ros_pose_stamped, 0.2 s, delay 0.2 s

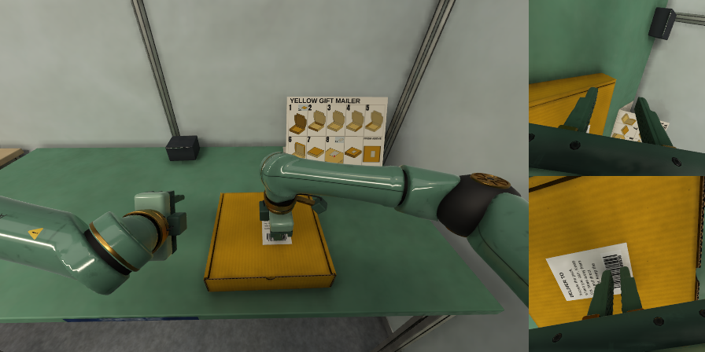R 505 -34 87, 10 0 -100, -99 -4 -10, 11. L 485 189 189, 82 3 -57, 57 2 82, 50. Base. Head 0 38. Camera 178 0 526, 79 0 -61, 0 -100 0
right_pose: {position: {x: 0.5048, y: -0.0339, z: 0.0869}, orientation: {x: -0.721, y: 0.691, z: -0.036, w: 0.032}}
right_gripper: {position: 0.0109}
left_pose: {position: {x: 0.4846, y: 0.1886, z: 0.1886}, orientation: {x: 0.615, y: 0.639, z: 0.332, w: 0.321}}
left_gripper: {position: 0.0505}
base: {forward: 0.0000, left: 0.0000, turn_left: 0.000}
head: {pan: 0.000, tilt: 0.658}

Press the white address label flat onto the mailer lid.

right_pose: {position: {x: 0.5073, y: -0.0755, z: 0.1354}, orientation: {x: -0.721, y: 0.691, z: -0.037, w: 0.032}}
right_gripper: {position: 0.0349}
left_pose: {position: {x: 0.4840, y: 0.1890, z: 0.1893}, orientation: {x: 0.615, y: 0.639, z: 0.332, w: 0.321}}
